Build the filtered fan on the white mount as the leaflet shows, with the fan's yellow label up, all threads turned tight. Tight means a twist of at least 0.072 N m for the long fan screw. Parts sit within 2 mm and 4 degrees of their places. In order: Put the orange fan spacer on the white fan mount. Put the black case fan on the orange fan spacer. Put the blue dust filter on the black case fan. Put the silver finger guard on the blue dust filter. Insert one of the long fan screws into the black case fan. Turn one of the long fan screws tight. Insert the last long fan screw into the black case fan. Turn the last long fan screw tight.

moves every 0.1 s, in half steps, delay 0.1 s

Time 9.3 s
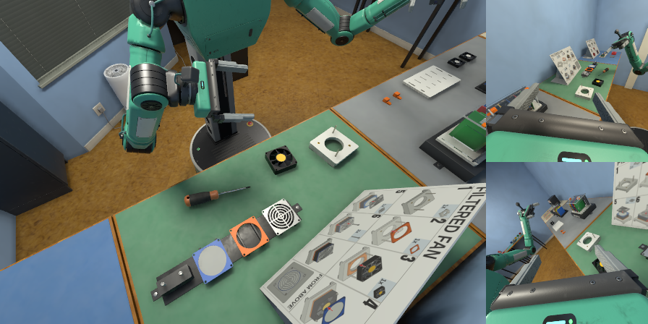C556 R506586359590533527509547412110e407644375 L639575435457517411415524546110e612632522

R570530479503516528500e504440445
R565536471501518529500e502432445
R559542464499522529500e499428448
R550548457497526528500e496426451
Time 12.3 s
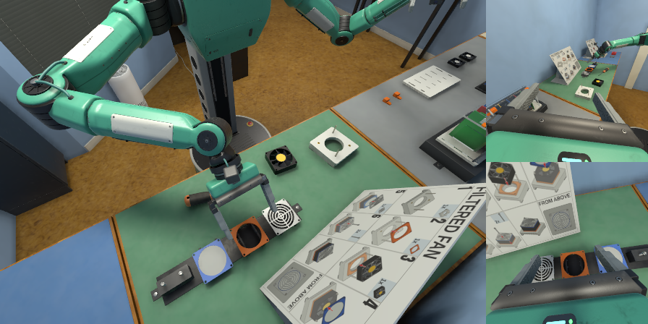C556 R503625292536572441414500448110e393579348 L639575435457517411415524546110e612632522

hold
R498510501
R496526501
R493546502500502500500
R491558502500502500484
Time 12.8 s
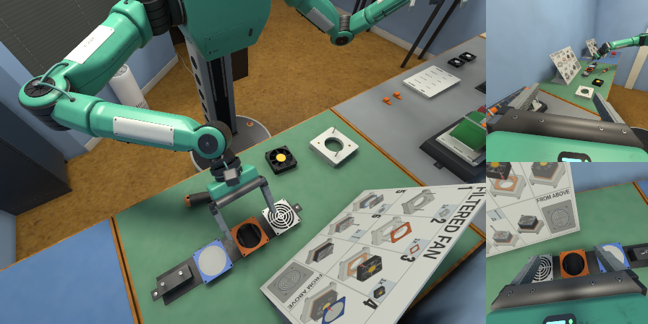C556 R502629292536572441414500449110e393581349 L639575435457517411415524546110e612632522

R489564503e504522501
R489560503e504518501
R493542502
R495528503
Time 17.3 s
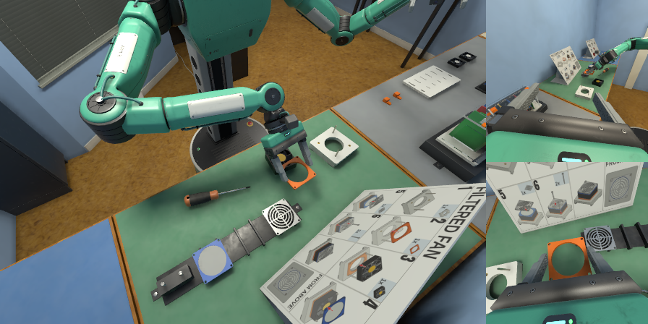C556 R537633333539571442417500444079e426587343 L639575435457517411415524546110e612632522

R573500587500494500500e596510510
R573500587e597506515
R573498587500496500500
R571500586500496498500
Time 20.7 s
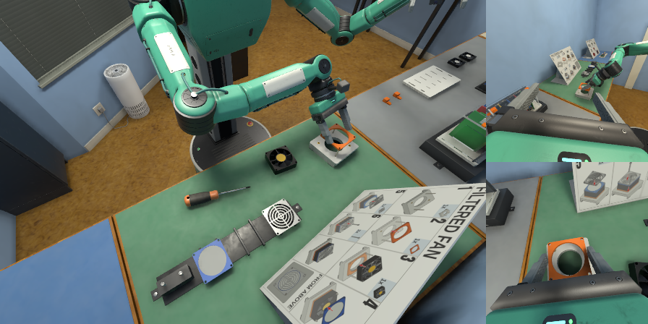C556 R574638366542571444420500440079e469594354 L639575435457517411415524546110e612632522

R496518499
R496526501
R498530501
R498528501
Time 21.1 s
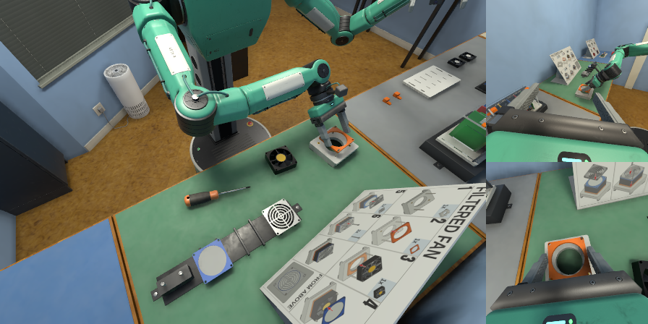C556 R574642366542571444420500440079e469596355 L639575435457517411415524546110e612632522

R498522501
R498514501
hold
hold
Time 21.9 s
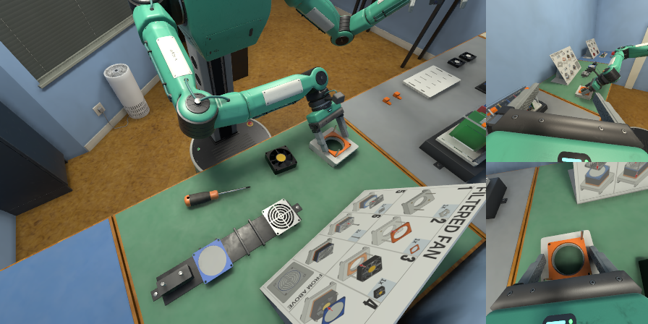C556 R574648366542571444420499440094e469599356 L639575435457517411415524546110e612632522

hold
R498490501
R498476501
R496456501
R496436499e501462490
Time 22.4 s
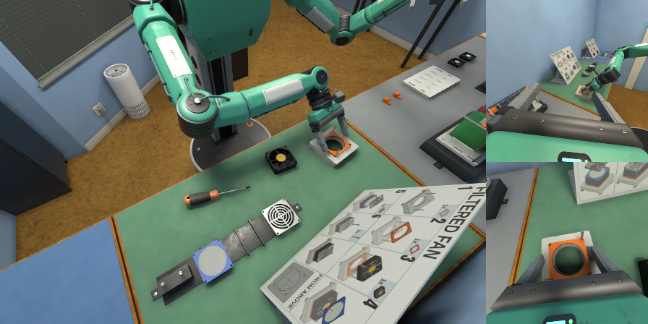C556 R574646366542571444420499440094e469598355 L639575435457517411415524546110e612632522

R481432495502502500510
R452442488502508500500
R420466482504514501500
R403486477506518501500
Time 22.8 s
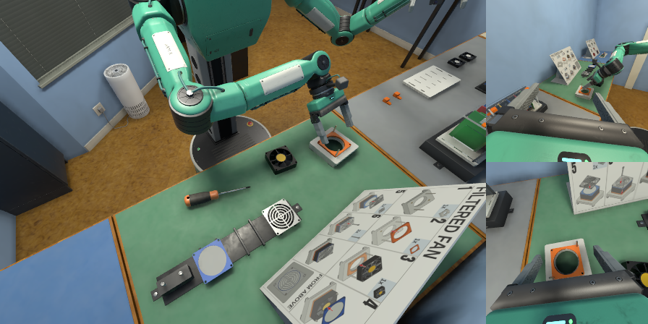C556 R570634365540572443419500442104e466591352 L639575435457517411415524546110e612632522

R395500473505520503500
R393504473505520503500e425498479
R395510475505518503500e422502482
R397524476503516503500e421512488
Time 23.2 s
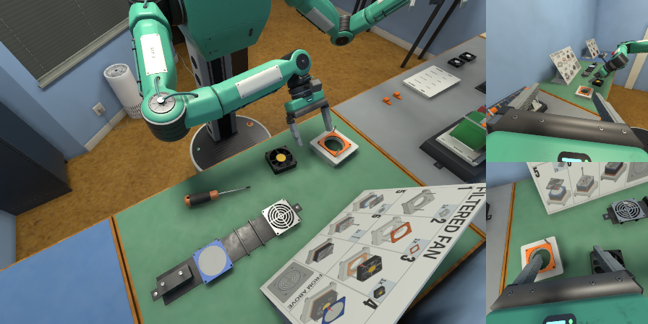C556 R549632360532575442412501453104e451591347 L639575435457517411415524546110e612632522

R412538480503512503500e427520494
R432548485e440522499
R453544490500502500500e456522503
R470536494500502500500e474518504
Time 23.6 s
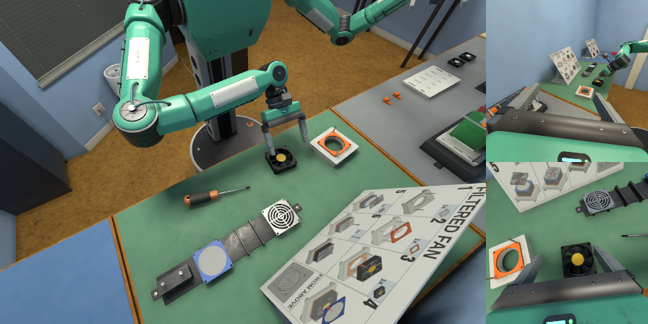C556 R531639355526577441408500460104e435594345 L639575435457517411415524546110e612632522

R484518498e487506501
R492508500e498504501
hold
hold
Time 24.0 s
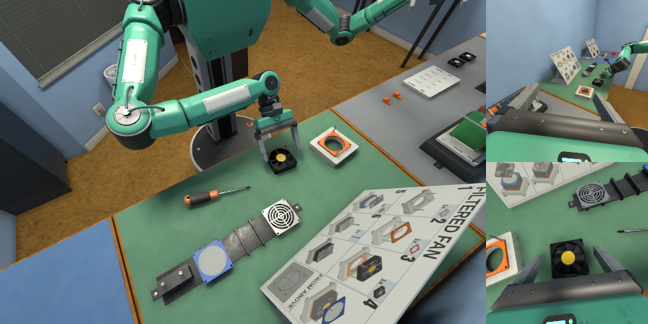C556 R527645354525577441408500461104e431596345 L639575435457517411415524546110e612632522

R498498500
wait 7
R499508498
R499518496
R499524496
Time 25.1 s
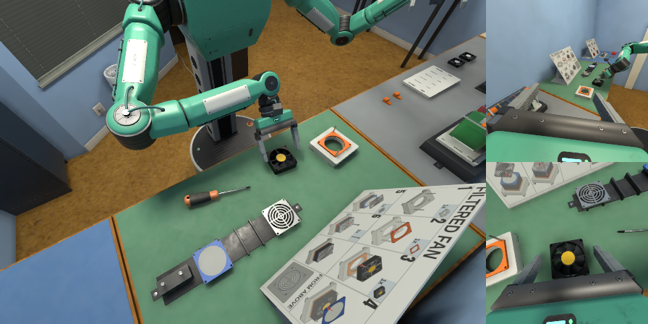C556 R528645354525577441408500461104e431597345 L639575435457517411415524546110e612632522

R498524500
R498522501
R500518502
hold
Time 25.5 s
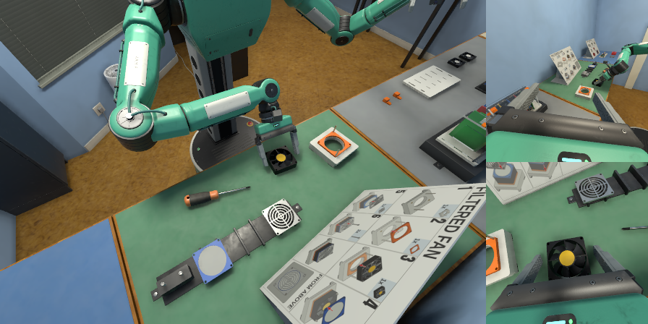C556 R528650353525577441408500461104e431600346 L639575435457517411415524546110e612632522

R498502500
hold
R496498501500500500471
R498498501
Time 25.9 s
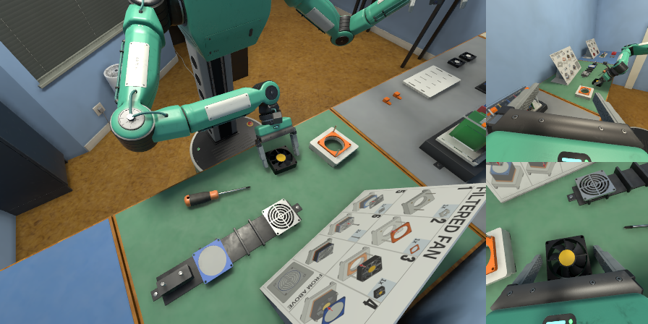C556 R528652353525577441408500461104e431600346 L639575435457517411415524546110e612632522

hold
hold
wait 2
R498480500
R498460500
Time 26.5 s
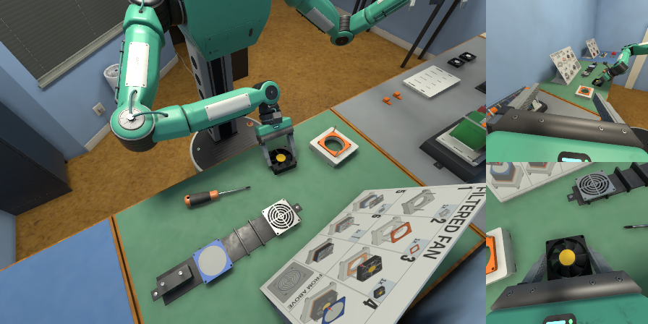C556 R528652353525577441408500461079e431600346 L639575435457517411415524546110e612632522

R498434501e502464490
R501420504e511458490
R522418510500496500500e527462492
R548432523500490500500e549468496
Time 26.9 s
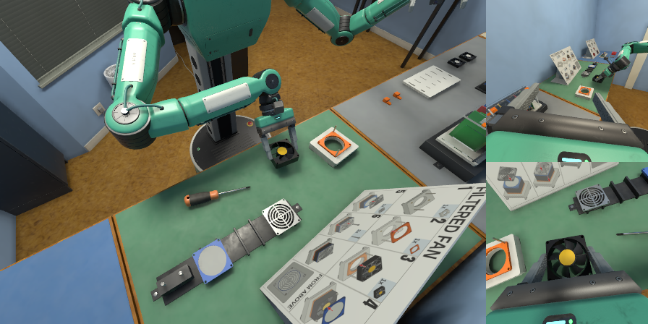C556 R528640354525577441408500461079e432594345 L639575435457517411415524546110e612632522

R578462534500486500500
R598486544500484500500
R607502548500482498500
R607502548499480498500
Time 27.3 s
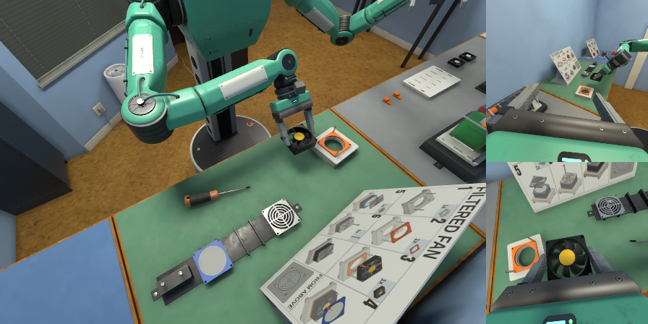C556 R543631360529577444412500453079e446590346 L639575435457517411415524546110e612632522

R598502546500482498500e586500526
R585500540500484498500
R563500529500488498500
R539500518500492498500
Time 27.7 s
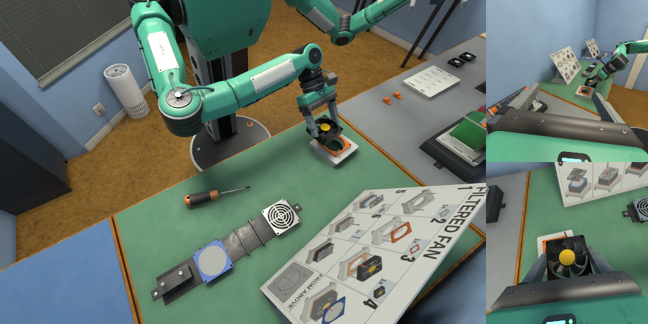C556 R564632369537577448418500443079e464591351 L639575435457517411415524546110e612632522

R516498508
hold
hold
hold
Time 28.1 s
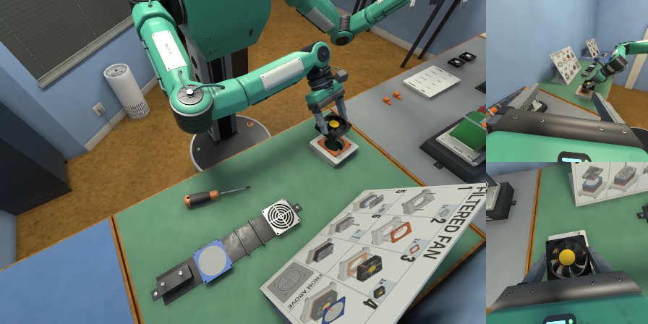C556 R570632372539577449420501440079e468591353 L639575435457517411415524546110e612632522

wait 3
R502500492
R511504482
R516506477
R516506477
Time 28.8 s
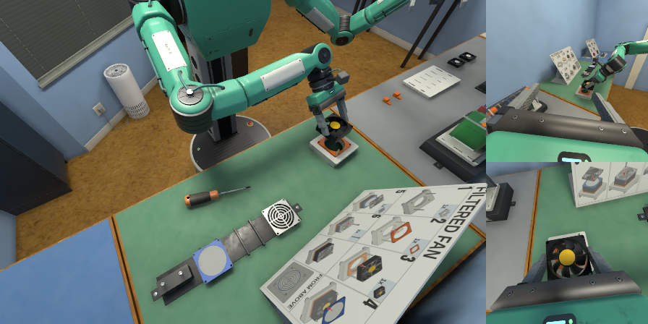C556 R571633370539577449420501440079e468591353 L639575435457517411415524546110e612632522

R511506482
R505506489
R501506496
R498506500
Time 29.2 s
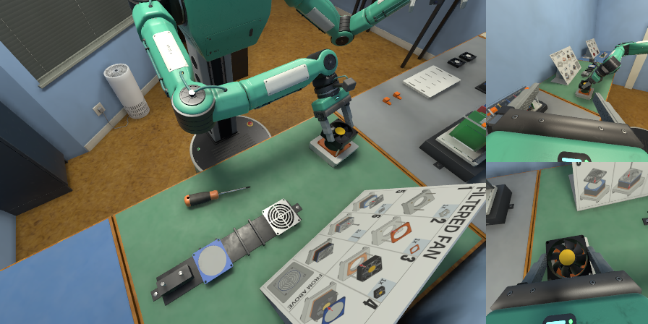C556 R574635366539577449420501440079e469592354 L639575435457517411415524546110e612632522

R498506501
R498508501
R498514501
R496520501
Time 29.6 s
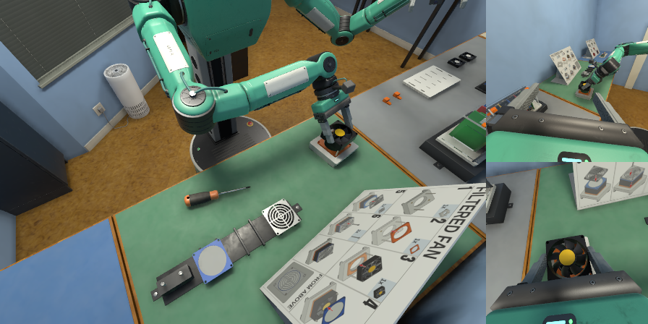C556 R574637366539577449420501440079e469593354 L639575435457517411415524546110e612632522

R496524501
R498526501
R498520500
R498512501
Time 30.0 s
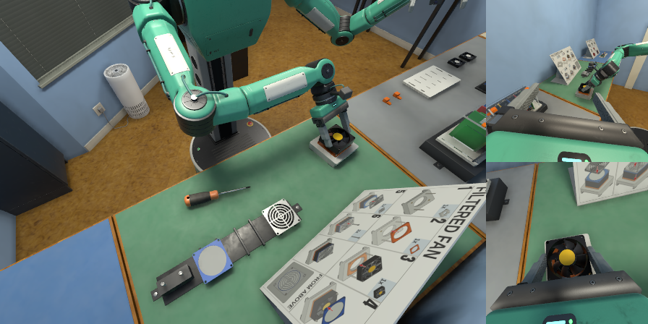C556 R574642366539577449420501440079e469596355 L639575435457517411415524546110e612632522

R496504501
hold
hold
R498500500500500500515
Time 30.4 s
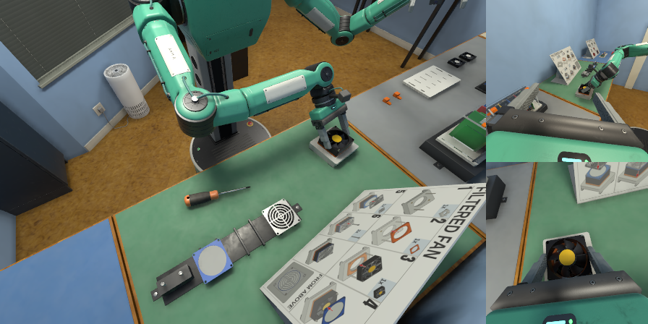C556 R574644366539577449420501440079e469597355 L639575435457517411415524546110e612632522

hold
hold
R498498501
R498494501
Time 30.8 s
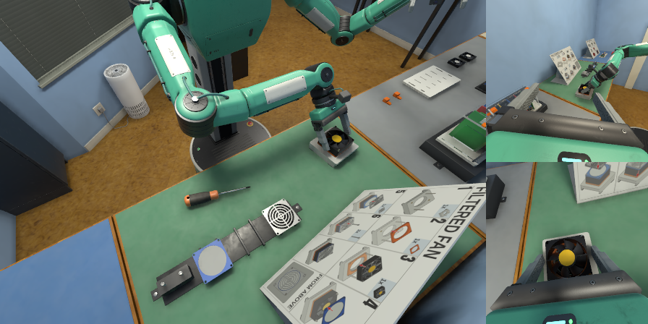C556 R574644366539577449420501440094e469597355 L639575435457517411415524546110e612632522

R498480501
R496464499
R487446493e493464488
R474436481500500500495e482462483
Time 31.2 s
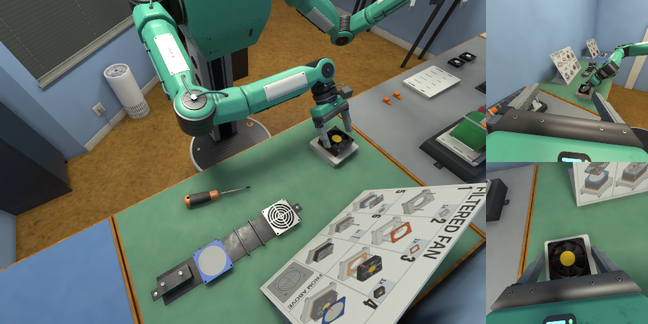C556 R574640366539577449420501440094e469595354 L639575435457517411415524546110e612632522

R451452457498502500500e453476475
R430480436e425488470
R415496422498504500500
R413498422
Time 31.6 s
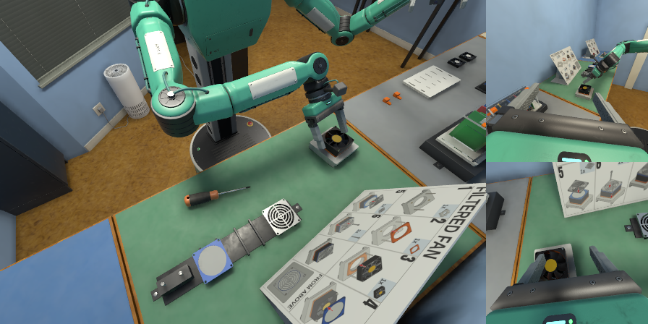C556 R563632356539576448420500441089e459589349 L639575435457517411415524546110e612632522

R414498424498504500500
R416500427
R416500427496502499500e404494490
R414500424497504497500e404488494
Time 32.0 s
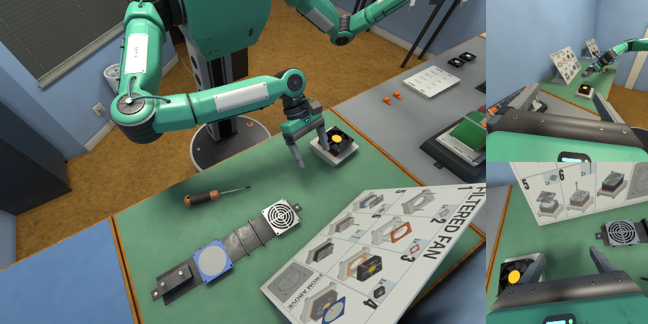C556 R546632340538576447418500442089e438589344 L639575435457517411415524546110e612632522

R415498422
R414498424498504500500
R414500424
R414500424498504500500e421488511
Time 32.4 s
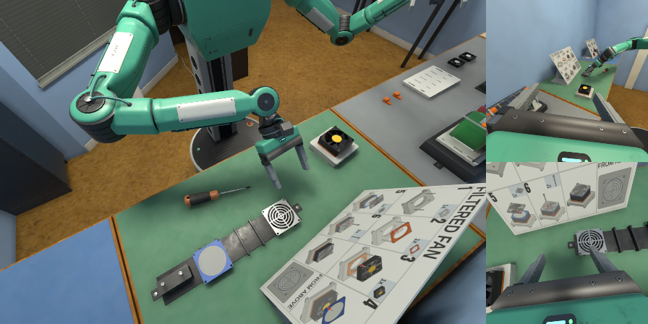C556 R528632324537574444417500444089e418587344 L639575435457517411415524546110e612632522

R416498425498504500500
R414498424498504500500
R414500424498504500500
R414500424e435492520
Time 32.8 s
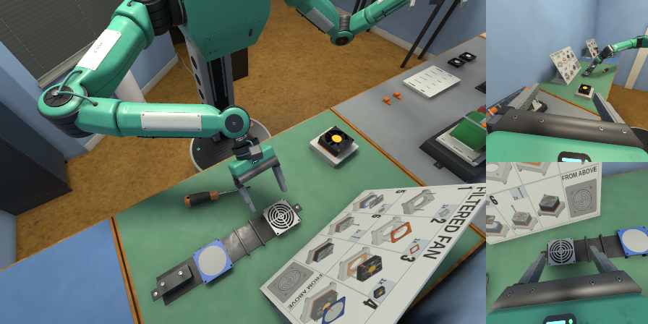C556 R511632307536574443415500447089e401585347 L639575435457517411415524546110e612632522

R416498425498502500500e441486520
R416498425496504499500e445490521
R416502427e451492521
R418508427
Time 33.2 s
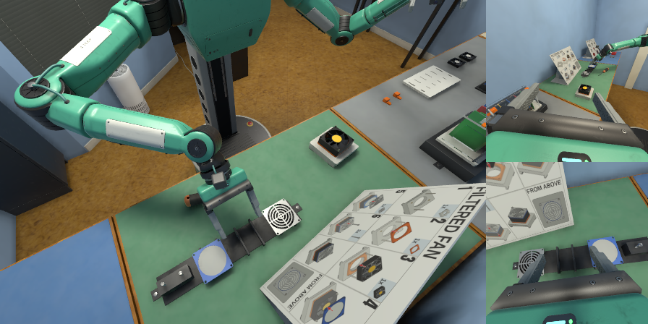C556 R494632291535572441414500449089e388583351 L639575435457517411415524546110e612632522

R426516435498502500500
R437524447
R458522464
R473516477
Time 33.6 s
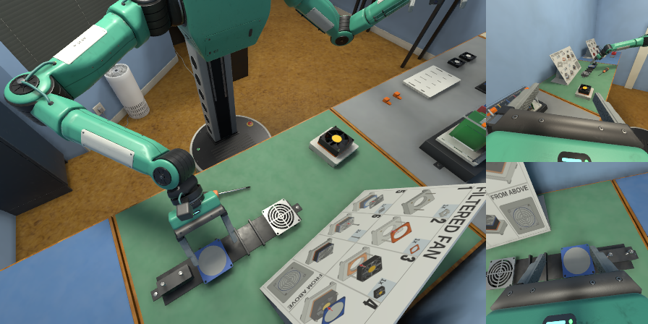C556 R480636278535572440414500449089e380582355 L639575435457518411415524546110e612632522

R488508491
hold
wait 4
R501498502
hold
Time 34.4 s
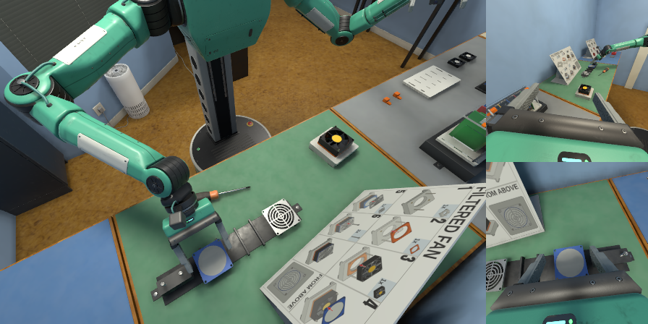C556 R478638276535572440414499449089e379583355 L639575435457517411415524546110e612632522

hold
hold
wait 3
R500510502
R501520502500502498500
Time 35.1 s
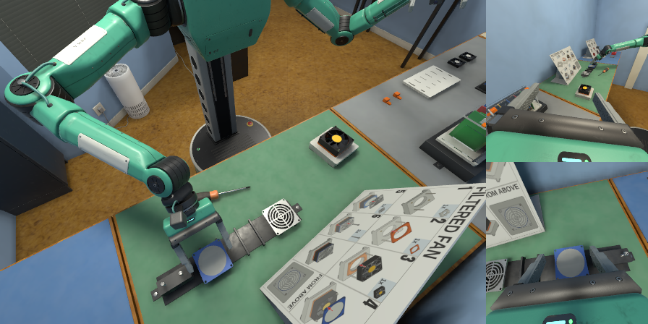C556 R478638276535572440414499449089e379583355 L639575435457517411415524546110e612632522

R501528502
R500528502
R500530502e509506496
R498528501
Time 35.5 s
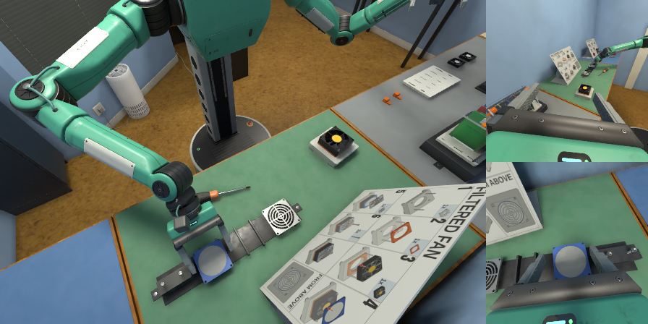C556 R478644276535572440413500450089e380585355 L639575435457518411415524546110e612632522

R498526501
R497522503
R499512504
R500502502
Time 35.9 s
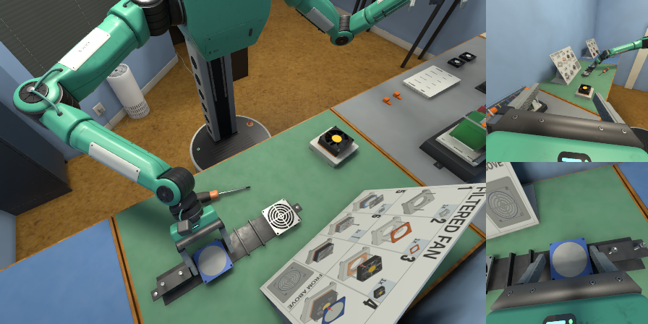C556 R478650277535572440413500450089e381587355 L639575435457518411415524546110e612632522

hold
R500498502500500500486
hold
hold
hold
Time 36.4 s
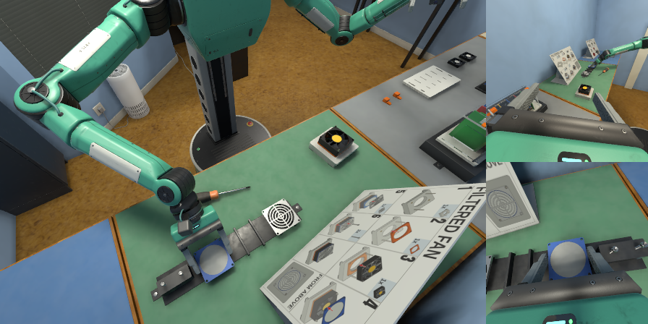C556 R478650277535572440413500450079e381587355 L639575435457517411415524546110e612632522

R498498501500498500496
hold
R498498500500500500500
hold
R500498502
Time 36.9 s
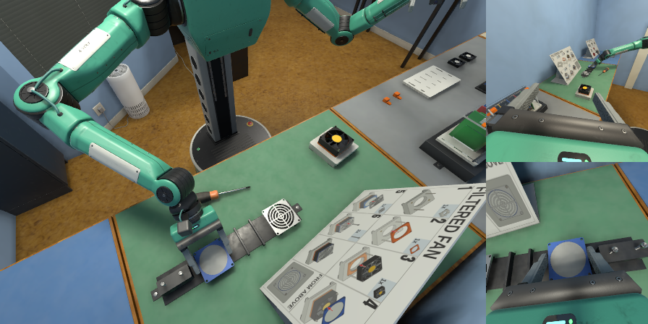C556 R478650276535572440414500450079e381587355 L639575435457517411415524546110e612632522

R500494502
R500480502
R500462502
R501438504
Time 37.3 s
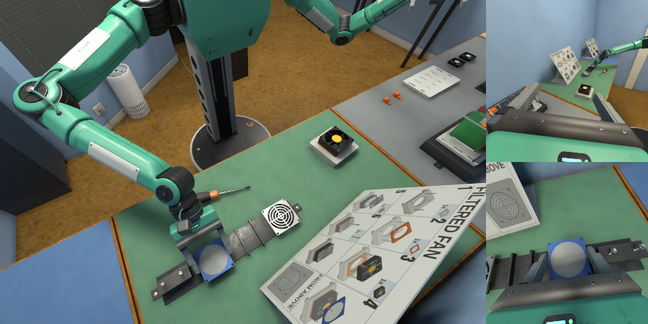C556 R478647276535572440414500450079e381587355 L639575435457518411415524546110e612632522

R506426510
R529434532e506476493
R553456557500498500500
R574480573
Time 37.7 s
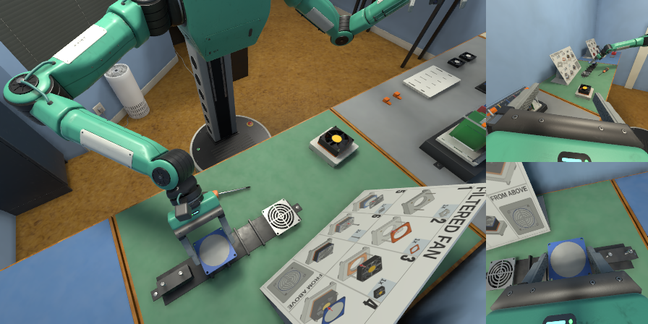C556 R482635281535572440414500450079e380582355 L639575435457518411415524546110e612632522

R579494580500496500500
R582500583
R580498582500496500500e555508477
R580500582e562508477
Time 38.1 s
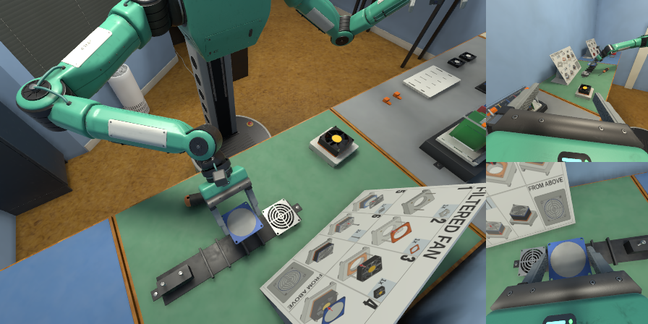C556 R499633297536572441415500448079e387584351 L639575435457518411415524546110e612632522

R580500582500498500500e566512478
R580500582500498500500e571516479
R580500582500496498500e579514481
R580498582
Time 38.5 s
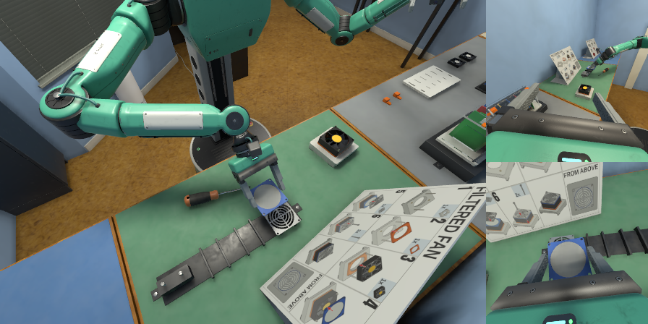C556 R516633314537572441416500446079e401586347 L639575435457517411415524546110e612632522

R581500585500496500500
R580500582
R578500582500496500500e599510494
R580498582
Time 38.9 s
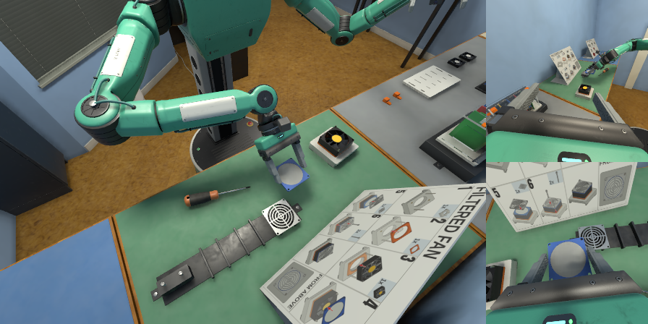C556 R533634332539572442417499444079e419590344 L639575435457517411415524546110e612632522

R580498582500496498500
R580500582
R578500582e602508514
R578498584500496500500
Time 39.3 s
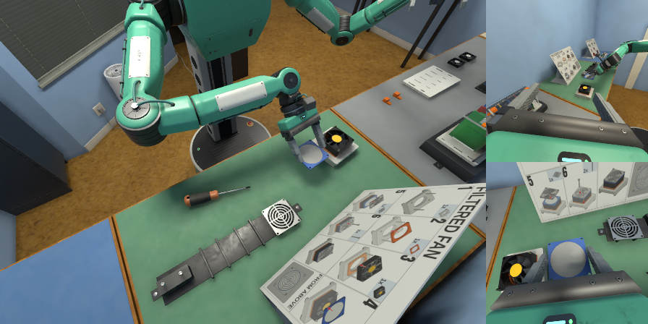C556 R550634349540572443418500442079e439592345 L639575435457517411415524546110e612632522

R578498582
R572500574
R560498563500498498500
R542498546
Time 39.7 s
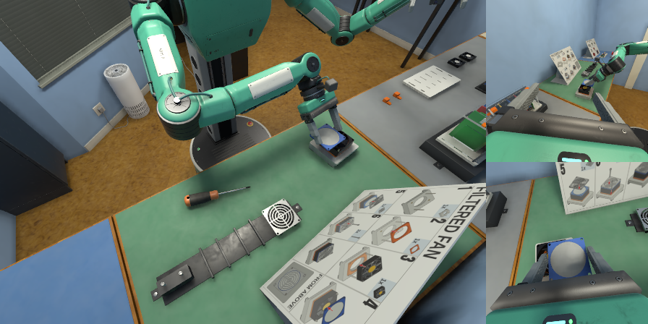C556 R566634365541572443419499441079e460594351 L639575435457517411415524546110e612632522

R526498529500498500500
R511498515
hold
hold
